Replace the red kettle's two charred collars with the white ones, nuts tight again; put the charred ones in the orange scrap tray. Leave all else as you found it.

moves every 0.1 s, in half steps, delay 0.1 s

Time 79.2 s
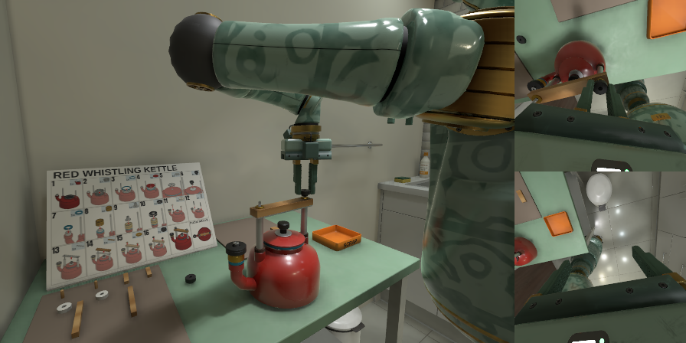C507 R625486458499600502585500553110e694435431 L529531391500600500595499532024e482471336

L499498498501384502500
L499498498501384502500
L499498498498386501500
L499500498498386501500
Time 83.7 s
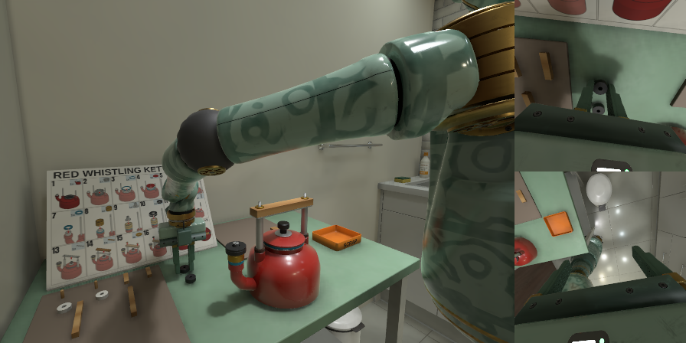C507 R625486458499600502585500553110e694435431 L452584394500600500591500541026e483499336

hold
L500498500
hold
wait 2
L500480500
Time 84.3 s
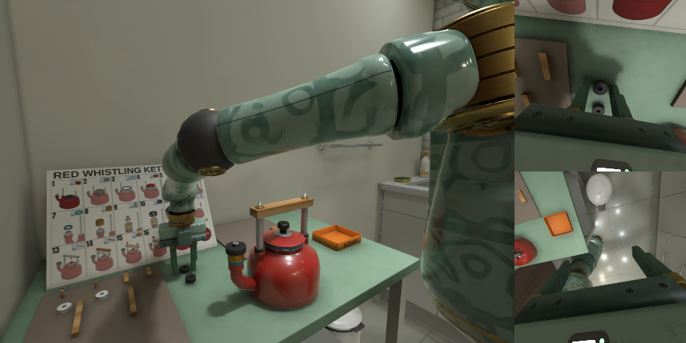C507 R625486458499600502585500553110e694435431 L452584394500600500591500541035e483499336

L502460499
L511432494e485452473
L524412488500498500496
L539402479500494500500
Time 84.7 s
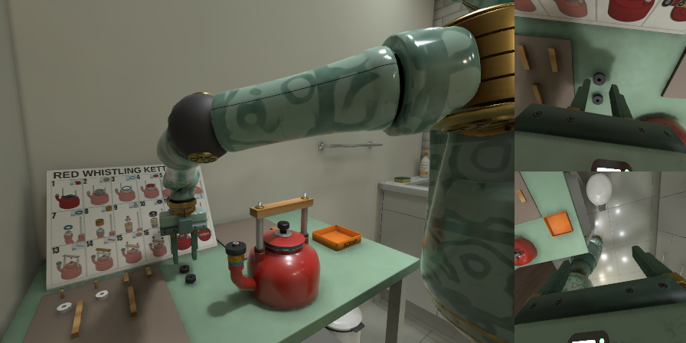C507 R625486458499600502585500553110e694435431 L454571393499600500591501541033e480490330

L554408472499492498496
L562410470499492498497
L562410471499492498500
L562410471497494499500
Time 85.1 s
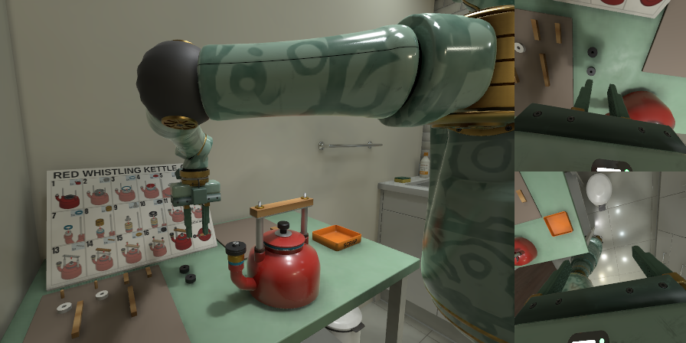C507 R625486458499600502585500553110e694435431 L466552388499600501589500546028e478481317

L564410471497494499500
L564412471499492498500
L564414469499492498500
L571420467497492499500
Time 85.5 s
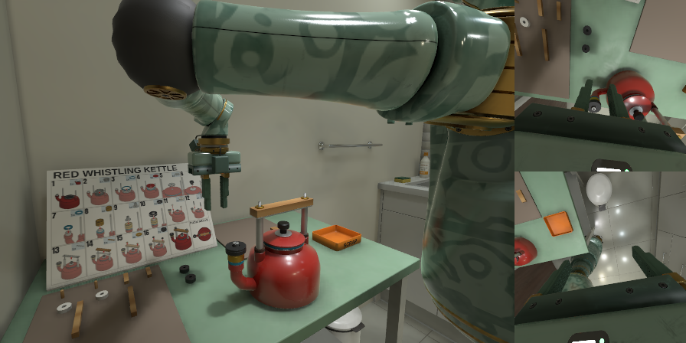C507 R625486458499600502585500553110e694435431 L479534382499600501586500551028e479475309

L579430464497492499500
L586452460497492499500
L587478457497494499500
L567502468499496498500
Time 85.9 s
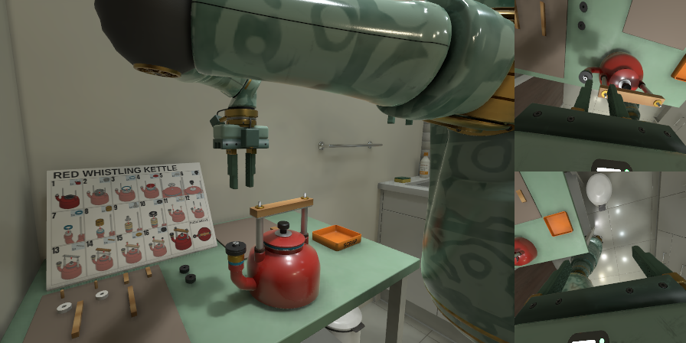C507 R625486458499600502585500553110e694435431 L496523374499600500583501555028e480472303

L542516480
L518514492499498496500
hold
L502500499
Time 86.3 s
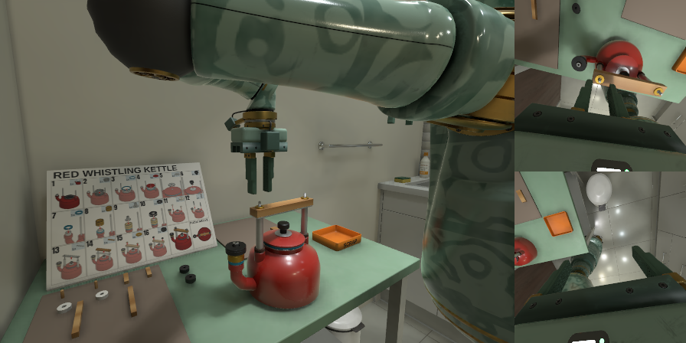C507 R625486458499600502585500553110e694435431 L501526371500600500582500557028e480474302

hold
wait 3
L499510498
L497520499
L497530499
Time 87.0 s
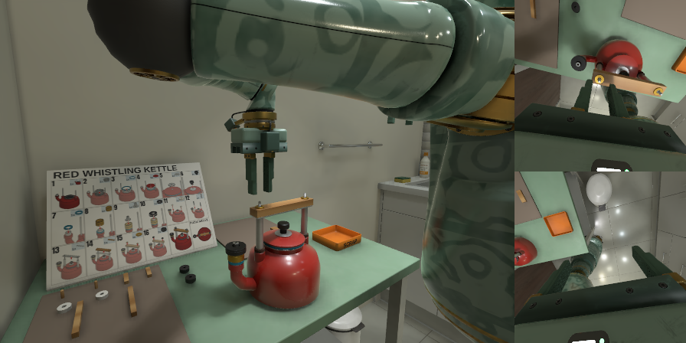C507 R625486458499600502585500553110e694435431 L501527371500600500582500557028e480474302

L499534498
L501528497
L502518499
L500508500
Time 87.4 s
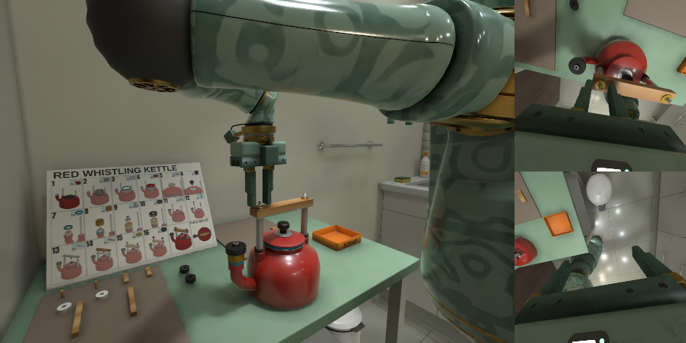C507 R625486458499600502585500553110e694435431 L501533371500600500582500557028e479476302

hold
hold
L500500500500500500496
hold
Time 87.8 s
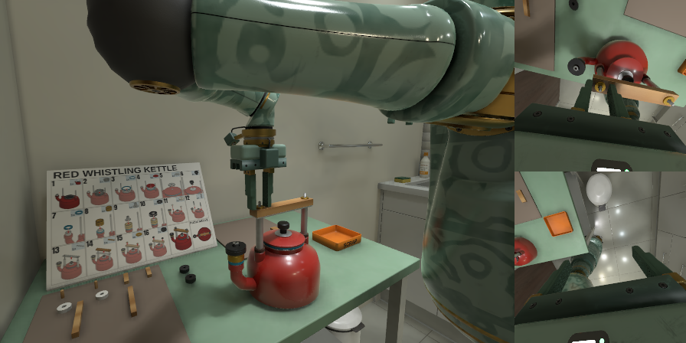C507 R625486458499600502585500553110e694435431 L501534371500600500582500557027e479477302

L502500499500500500496
hold
L502500499500500500496
hold
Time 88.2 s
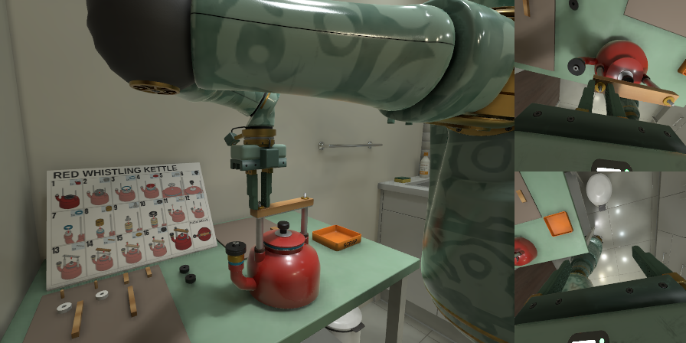C507 R625486458499600502585500553110e694435431 L501534371500600500582500557019e479477302

L499500498500500500496
hold
L500500500500500500496
hold
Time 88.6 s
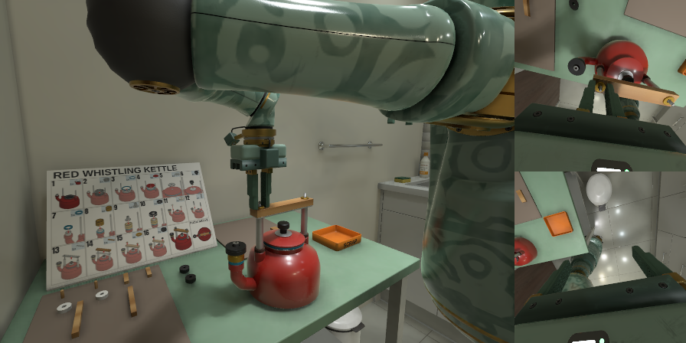C507 R625486458499600502585500553110e694435431 L501534371500600500582500557019e479477302

hold
L500486500
L498470501
L493448504
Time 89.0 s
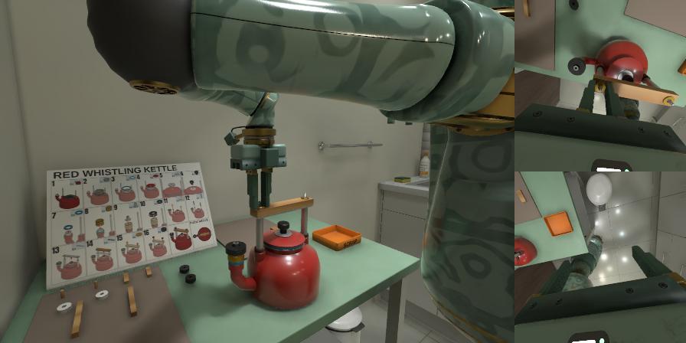C507 R625486458499600502585500553110e694435431 L501532371500600500582500557019e479476302

L481436512e502472508
L452460532500502500500e500472519
L426496549e497488535
L420536551
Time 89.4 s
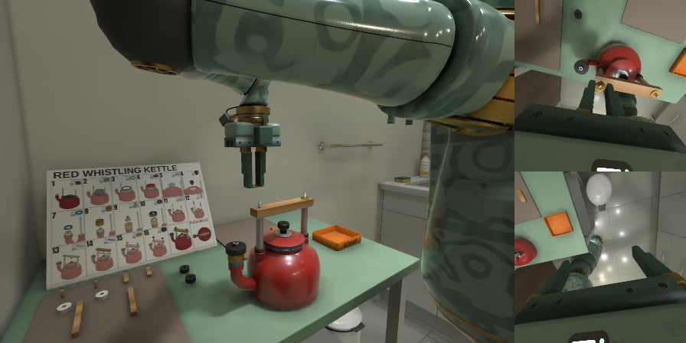C507 R625485458499600502585500553110e694435431 L496523374500600500583500556019e480472304

L430564544501502502500
L448584534
L462598525
L469604521503502501500
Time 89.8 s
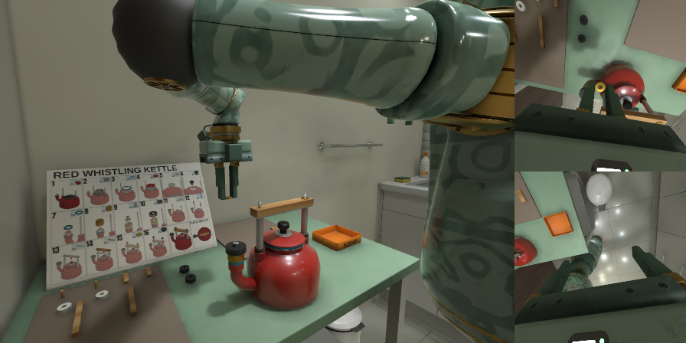C507 R625486458499600502585500553110e694435431 L481537384501600499583500555019e478477313

L470606518
L470606518
L472606517501502502500
L474606517
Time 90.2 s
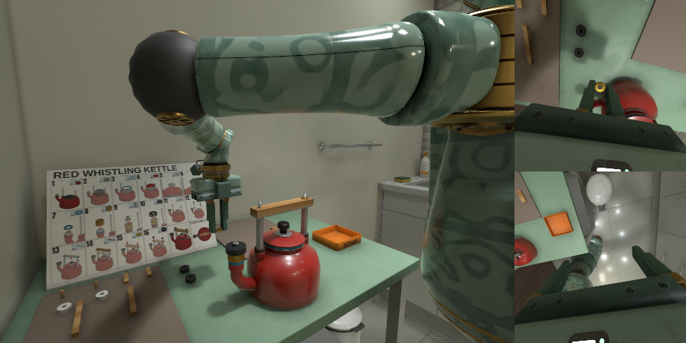C507 R625486458499600502585500553110e694435431 L474559388501600499584500554019e478486320

L478604516503502501500
L486592509
L497576503
L502552499e505520515
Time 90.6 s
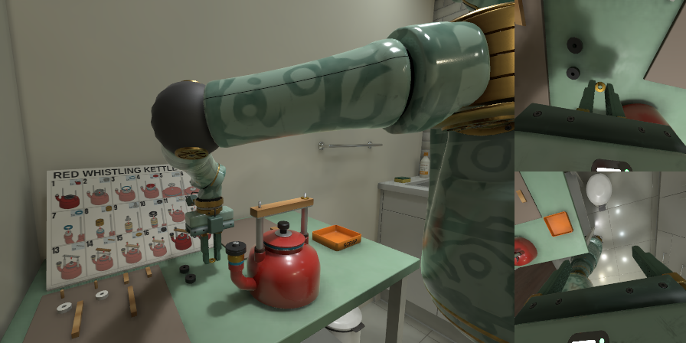C507 R625486458499600502585500553110e694435431 L470579391501600499585500553019e480495326

L502532499
L500514500
hold
hold
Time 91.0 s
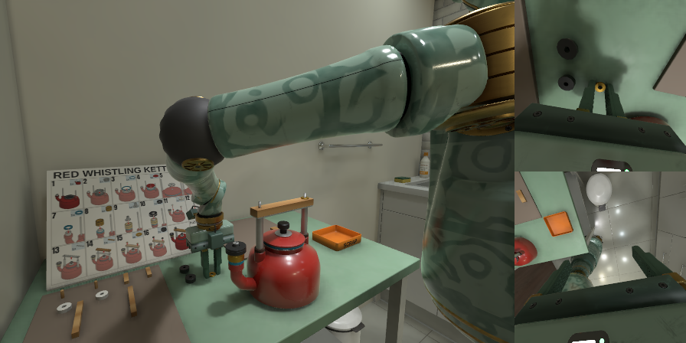C507 R625486458499600502585500553110e694435431 L470585391500600500585500553019e481496327

L501500497
L502498499500500500511
hold
L500498500
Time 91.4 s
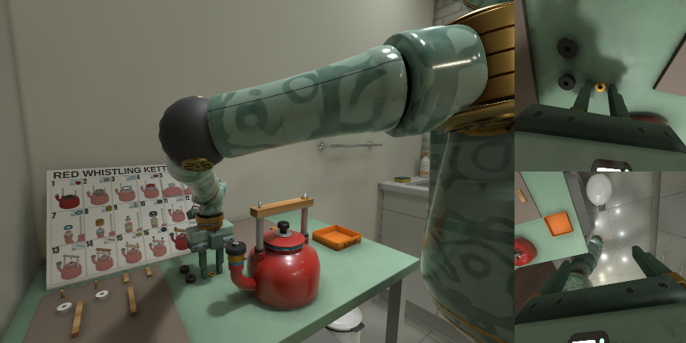C507 R625486458499600502585500553110e694435431 L470585391500600500585500553030e481496327

hold
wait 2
L502480499
L502458499
L508428499
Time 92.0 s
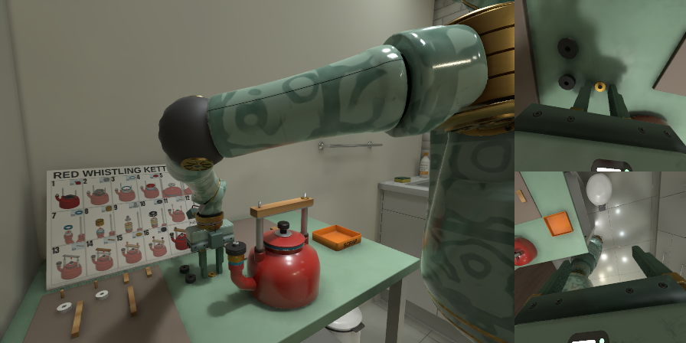C507 R625486458499600502585500553110e694435431 L470582391500600500585500553030e480494326

L516406499500500500497
L525394498500498500500
L532392496
L535390497
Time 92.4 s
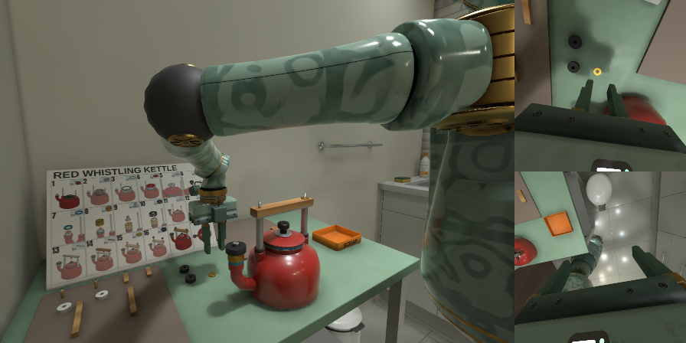C507 R625486458499600502585500553110e694435431 L474563391499600501584500554027e478485321

L535390499
L535392499497498499500
L537392498
L550402499
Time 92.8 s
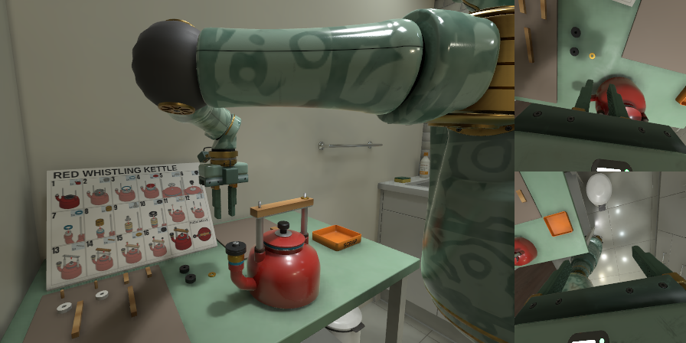C507 R625486458499600502585500553110e694435431 L481540391500600501584500555027e478476318

L569414499
L588440499
L602462498498498501500
L611480498e507480534
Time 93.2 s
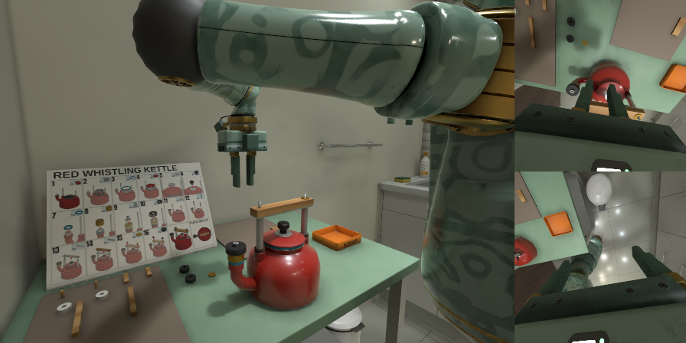C507 R625486458499600502585500553110e694435431 L497524391500600501583500555027e479470321

L615490497e508484546
L613498497
L605502500499498498500
L577514498
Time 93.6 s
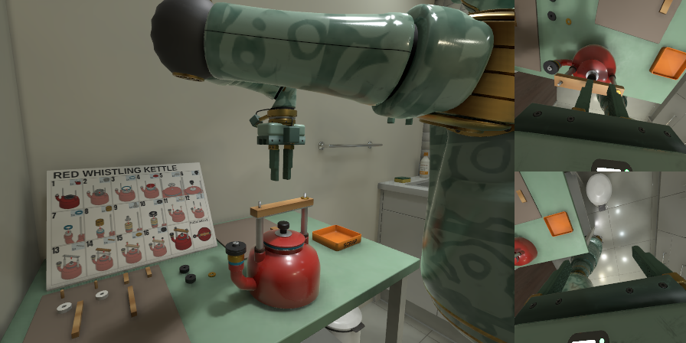C507 R625486458499600502585500553110e694435431 L520522391499600500583501556027e481468331

L548522499
L523518499
hold
hold
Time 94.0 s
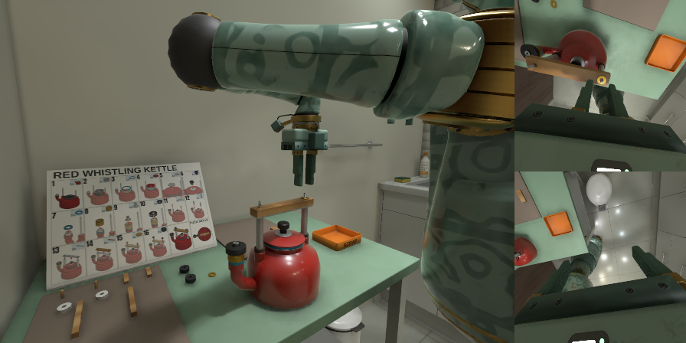C507 R625486458499600502585500553110e694435431 L529526390500600500582500557027e482470335

hold
hold
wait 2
L502510499
L503520501
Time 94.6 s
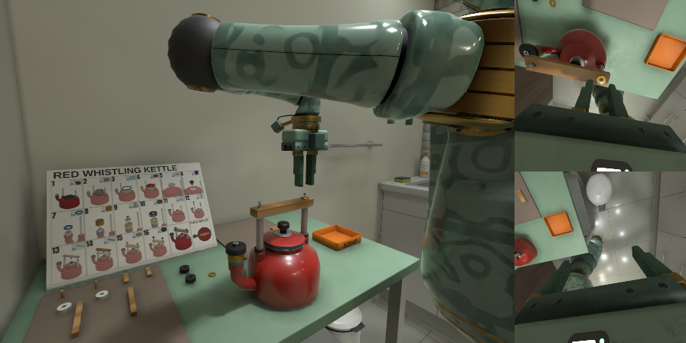C507 R625486458499600502585500553110e694435431 L529526390500600500583500557027e482470335

L503530501
L503534501
L502528499
L502518499
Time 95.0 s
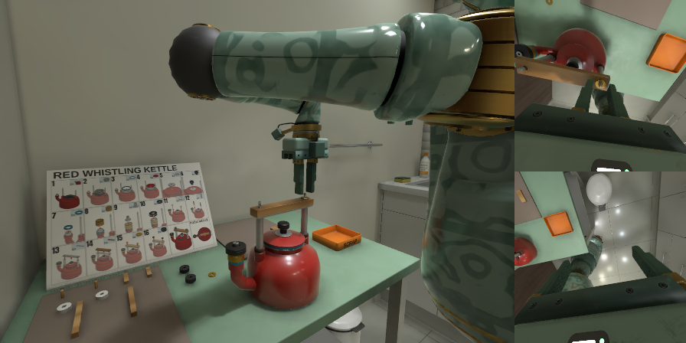C507 R625486458499600502585500553110e694435431 L529532391500600500583500556027e482473336

L500508500
hold
hold
L499500498500500500496
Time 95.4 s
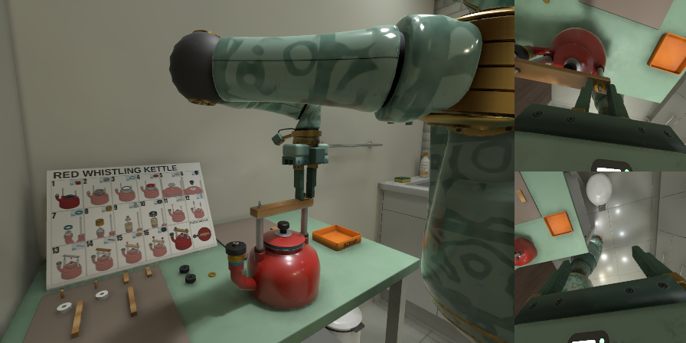C507 R625486458499600502585500553110e694435431 L529534391500600500583500556027e482474336

hold
L499502498500500500496
L502500499500500500496
L502500499500500500496
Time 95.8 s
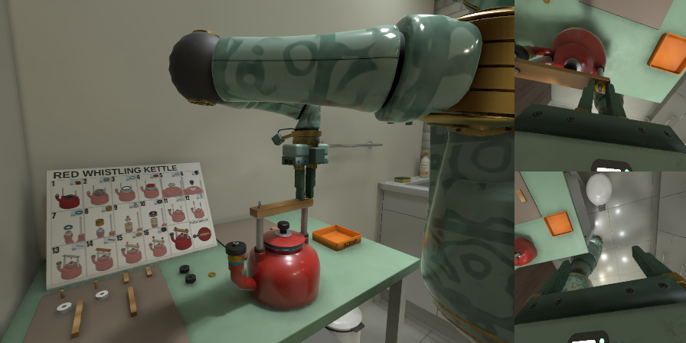C507 R625486458499600502585500553110e694435431 L529534391500600500582500557020e482474336

L499500498500500500496
hold
L500500500500500500496
hold
hold
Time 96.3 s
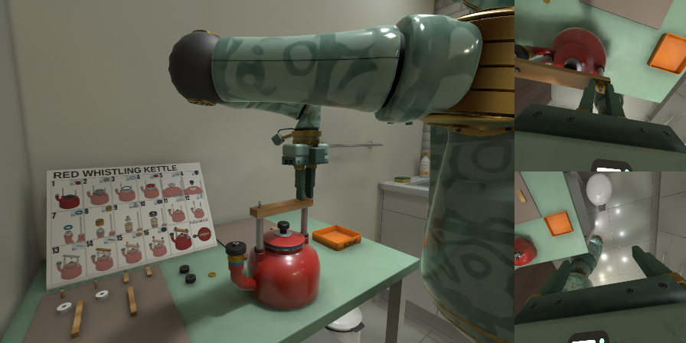C507 R625486458499600502585500553110e694435431 L529534391500600500583500556019e482474336

L500500500500500500505
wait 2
L501486497
L499468498
L490446501
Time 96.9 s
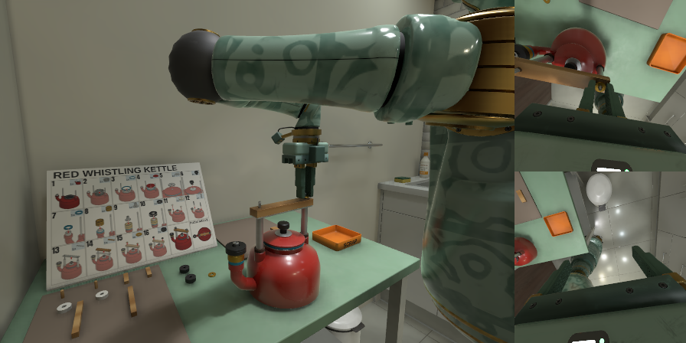C507 R625486458499600502585500553110e694435431 L529531391500600500583500556019e482473336

L474436504
L442456508
L410484514500502500500
L394502517
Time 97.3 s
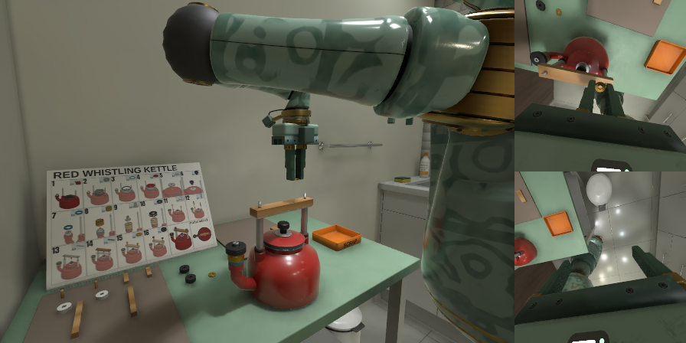C507 R625486458499600502585500553110e694435431 L518522393501600500583499556019e481468330

L392508518
L394516517
L397526519501502502500
L406546516
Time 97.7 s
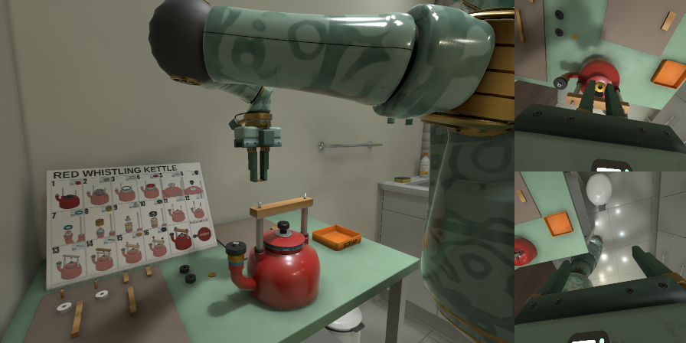C507 R625486458499600502585500553110e694435431 L495525396501600500583499555019e480470325

L418566514
L432584511
L442594510501502502500
L448598508
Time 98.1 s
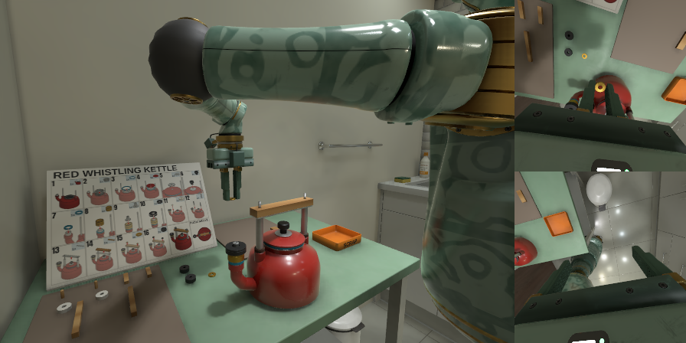C507 R625486458499600502585500553110e694435431 L480542399501600499584500555019e479477327

L448598508
L449598510
L451598510503502501500
L454600508
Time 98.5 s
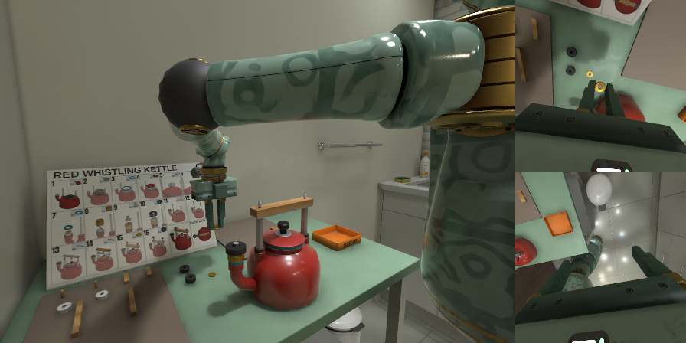C507 R625486458499600502585500553110e694435431 L469562401501600499584500554019e480487332

L460600507
L474592504
L490578503
L499554503
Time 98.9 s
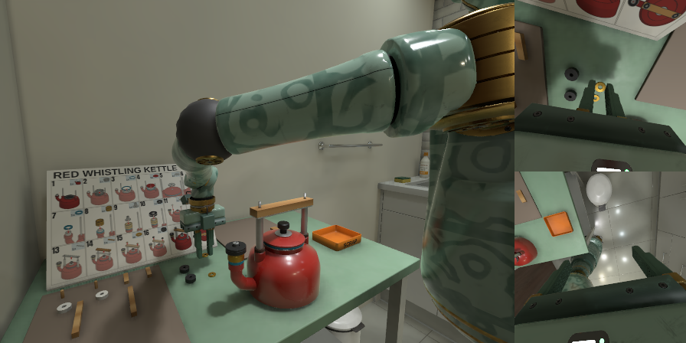C507 R625486458499600502585500553110e694435431 L463581402501600500585500553019e483497338

L502532499
L502514499
hold
hold
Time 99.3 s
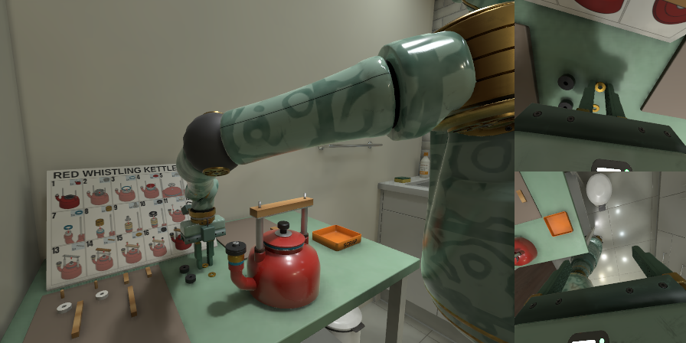C507 R625486458499600502585500553110e694435431 L463585402500600500585500553019e484500339

hold
L502498499
L500498500500500500511
L500498500
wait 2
